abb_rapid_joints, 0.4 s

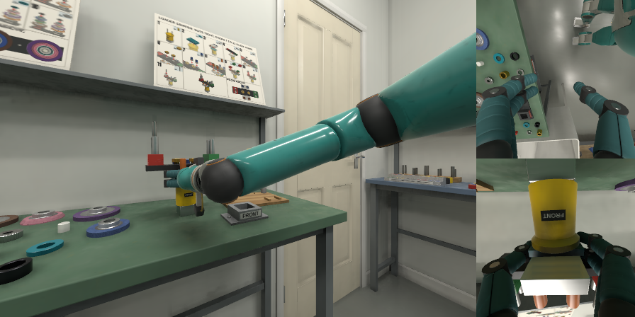R joints 100 49 -91 107 -14 -68 18, 667 -27 108, 97 25 -7, -25 97 -2, 58, tips 0 -38 146, 12 39 147, -12 35 145. L joints 141 89 -78 131 129 -96 73, 318 207 235, 1 -1 -100, -100 3 -1, 56, tips 0 37 146, 12 -36 147, -12 -36 147. Torso joints 409. Base. Head -18 0. Camera 185 -28 161, 95 -31 0, -31 -95 0
T_ROB_R: MoveAbsJ [99.6,48.6,-90.6,107.3,-14.1,-68.2,18.1], vmax, fine, tool0;
T_ROB_R: g_MoveTo 58.1;
T_ROB_R: Set_thumb [0.0,-38.3,145.5];
T_ROB_R: Set_index [11.5,38.6,146.6];
T_ROB_R: Set_middle [-11.5,35.1,145.5];
T_ROB_L: MoveAbsJ [141.0,89.3,-77.7,131.5,128.9,-96.2,73.3], vmax, fine, tool0;
T_ROB_L: g_MoveTo 56.2;
T_ROB_L: Set_thumb [0.0,37.2,145.5];
T_ROB_L: Set_index [11.5,-36.1,146.7];
T_ROB_L: Set_middle [-11.5,-36.1,146.8];
Set_torso [409.1];
Set_base [0.0,0.0,0.0];
Set_head [-18.0,0.1];

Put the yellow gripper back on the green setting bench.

T_ROB_R: MoveAbsJ [99.2,48.4,-90.5,107.3,-14.4,-68.3,18.0], vmax, fine, tool0;
T_ROB_R: g_MoveTo 43.4;
T_ROB_R: Set_thumb [0.0,-25.3,143.5];
T_ROB_R: Set_index [11.5,27.6,144.6];
T_ROB_R: Set_middle [-11.5,24.1,143.5];
T_ROB_L: MoveAbsJ [141.0,89.4,-77.7,131.6,128.9,-96.2,73.4], vmax, fine, tool0;
T_ROB_L: g_MoveTo 56.4;
T_ROB_L: Set_thumb [0.0,37.1,145.6];
T_ROB_L: Set_index [11.5,-36.5,146.8];
T_ROB_L: Set_middle [-11.5,-36.4,146.8];
Set_base [-0.1,0.1,0.0];
Set_head [-17.9,0.1];
